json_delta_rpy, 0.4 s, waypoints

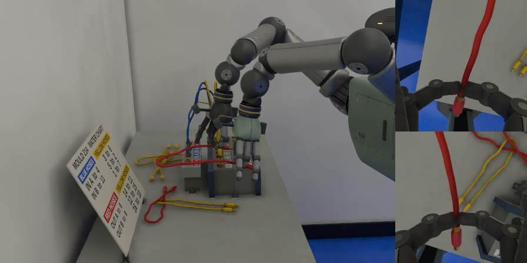R 570 -187 235, 22 2 -97, 20 -98 3, 0, tips 0 -14 130, 23 78 145, 0 3 132, -23 77 145. L 551 7 238, 22 1 -98, -6 -100 -2, 0, tips 0 11 129, 23 -87 141, 0 -7 130, -23 -80 144. Base. Camera 919 1177 726, -20 -93 -30, -97 23 -5

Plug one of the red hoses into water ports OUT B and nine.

{"right": {"position": {"x": 0.0, "y": 0.6, "z": 44.9}, "rotation": {"roll": 6.1, "pitch": -24.4, "yaw": -11.2}, "thumb": {"thumb_x": 0.0, "thumb_y": 11.2, "thumb_z": -7.2}, "index": {"index_x": 0.0, "index_y": -0.1, "index_z": 0.1}, "middle": {"middle_x": 0.0, "middle_y": -16.2, "middle_z": -11.5}, "ring": {"ring_x": 0.0, "ring_y": -0.3, "ring_z": -0.3}}, "left": {"position": {"x": 15.9, "y": 5.0, "z": 45.6}, "rotation": {"roll": -2.6, "pitch": -25.0, "yaw": 3.9}, "thumb": {"thumb_x": 0.0, "thumb_y": -8.9, "thumb_z": -5.2}, "index": {"index_x": 0.0, "index_y": -1.3, "index_z": -0.8}, "middle": {"middle_x": 0.0, "middle_y": 13.2, "middle_z": -8.7}, "ring": {"ring_x": 0.0, "ring_y": 2.9, "ring_z": 1.0}}}
